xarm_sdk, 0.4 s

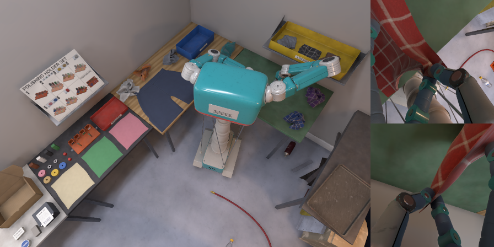R 427 -319 997, 43 3 -90, 49 83 26, 0, tips 0 -6 125, 75 0 122, 0 5 128, -75 0 122. L 229 -184 994, -8 -50 -86, -18 -84 51, 0, tips 0 7 125, 75 0 122, 0 -1 126, -83 0 119. Base. Camera -792 -85 2350, 40 22 -89, 35 -93 -8
right.set_servo_cartesian([427.4, -319.1, 996.7, 163.8, 19.8, 143.7])
right.set_gripper_position(0)
right.move_thumb(0.0, -5.8, 124.9)
right.move_index(75.1, 0.0, 121.8)
right.move_middle(0.0, 5.3, 127.5)
right.move_ring(-75.4, 0.0, 121.6)
left.set_servo_cartesian([229.3, -184.4, 993.7, 149.6, -1.4, -11.5])
left.set_gripper_position(0)
left.move_thumb(0.0, 6.6, 125.1)
left.move_index(74.7, 0.0, 121.6)
left.move_middle(0.0, -1.5, 125.9)
left.move_ring(-83.1, 0.0, 118.8)
base.move(0.0, 0.0, 0.0)

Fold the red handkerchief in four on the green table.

right.set_servo_cartesian([413.9, -327.2, 1017.7, 164.1, 17.6, 138.8])
right.move_thumb(0.0, 9.9, 115.6)
right.move_index(75.6, 0.0, 122.0)
right.move_middle(0.0, -20.1, 113.2)
right.move_ring(-76.3, 0.0, 121.4)
left.set_servo_cartesian([233.9, -172.0, 1014.9, 151.4, 4.7, -0.8])
left.move_thumb(0.0, -10.2, 115.1)
left.move_index(74.8, 0.0, 121.6)
left.move_middle(0.0, 21.2, 112.7)
left.move_ring(-84.7, 0.0, 116.7)
